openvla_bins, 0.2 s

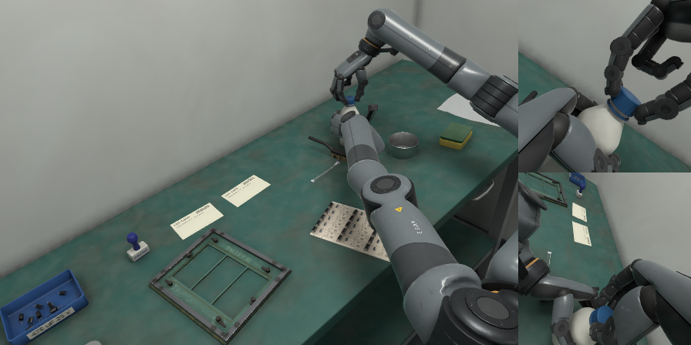R 270 -221 1161, 15 79 59, -98 18 1, 22, tips 17 27 123, 25 63 124, 6 68 124, -13 41 65. L 291 -178 1230, 50 -35 79, 87 18 -47, 23, tips 17 -22 122, 25 -63 123, 6 -60 124, -15 -72 120. Camera 1607, -14 -80 -59

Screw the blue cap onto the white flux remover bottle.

128 128 128 128 131 130 17 128 132 127 128 125 127 128 126 127 128 128 127 128 128 128 128 128 128 21 128 128 128 128 128 128 128 128 128 128 128 128
